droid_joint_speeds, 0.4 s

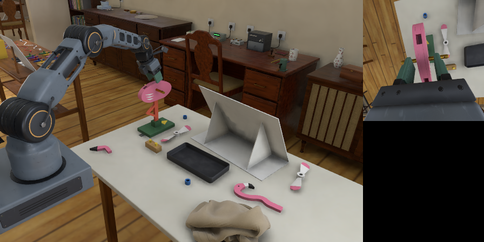R joints -20 52 58 -11 46 -154, 703 205 1059, 43 0 -90, 1 -100 0, 45. Torso joints 585. Base. Camera -167 -838 1556, 62 62 -47, 71 -71 1

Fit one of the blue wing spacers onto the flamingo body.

[0.21, -0.51, 0.94, -0.19, -0.55, -0.06, 0.47, 0.000, 0.000, 0.000, 0.000]
